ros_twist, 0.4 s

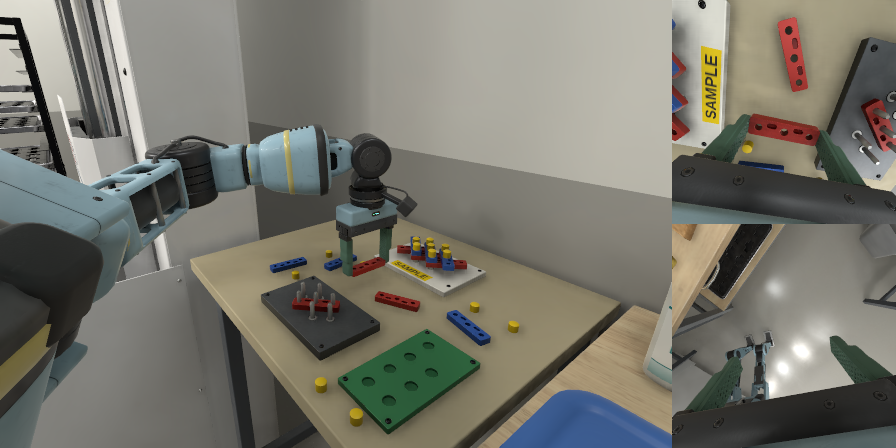R 415 -379 296, 0 0 -100, 0 -100 0, 110. L 376 648 55, 0 0 -100, -82 -57 0, 81. Base. Camera 317 -4 388, 0 93 -36, 100 -1 -2

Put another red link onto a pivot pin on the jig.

right_twist: {linear: {x: 0.000, y: 0.000, z: 0.000}, angular: {x: 0.00, y: 0.00, z: 0.00}}
right_gripper: {position: 0.110}
left_twist: {linear: {x: -0.037, y: -0.070, z: 0.033}, angular: {x: 0.00, y: 0.01, z: 1.35}}
left_gripper: {position: 0.072}
cmd_vel: {linear: {x: 0.000, y: 0.000}, angular: {z: 0.000}}
